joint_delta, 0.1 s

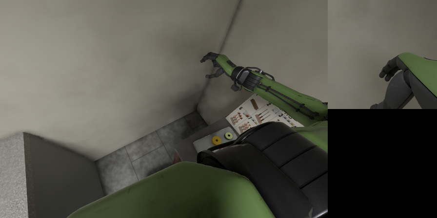R joints -19 66 90 19 78, 508 -423 411, 60 36 -72, 77 0 64, 61, tips 15 8 124, 24 84 126, 6 85 125, -10 40 66. Torso joints 904. Base. Camera 111 -27 922, 46 -20 -87, -40 -92 0

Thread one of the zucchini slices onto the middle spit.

R500504501500503499t500500500i500500500m500500500r500500500 T472 B500500500
